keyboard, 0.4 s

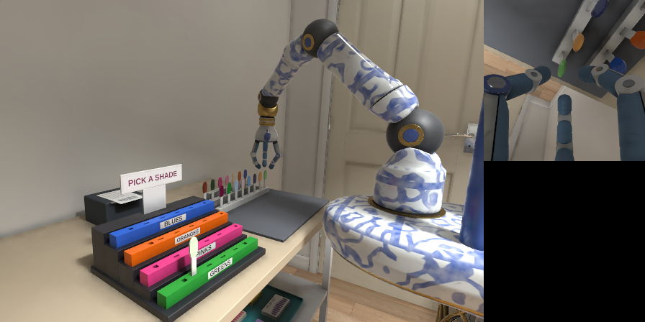R 93 209 1086, -1 100 0, -84 -1 54, 35, tips 0 -26 146, 22 13 146, -22 13 146. Base. Camera 325, 0 18 98, 100 -3 0

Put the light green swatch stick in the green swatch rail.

> f6 s1 x2 thumb 0 3 0 index -2 -1 0
